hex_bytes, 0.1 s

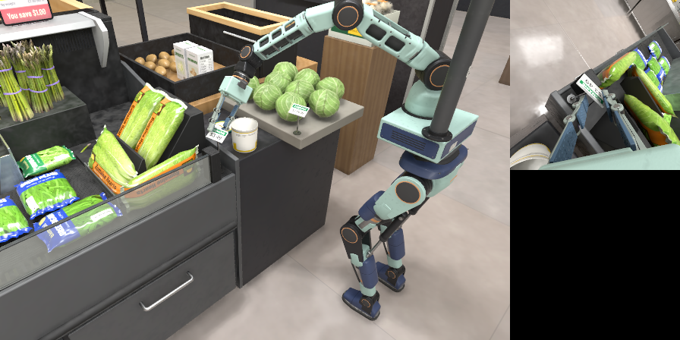R -131 615 1104, -42 74 -53, -76 -61 -24, 34. Camera 1584, 0 58 81, 100 0 0

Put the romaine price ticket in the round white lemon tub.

8327E480D7FC7F97F3C71
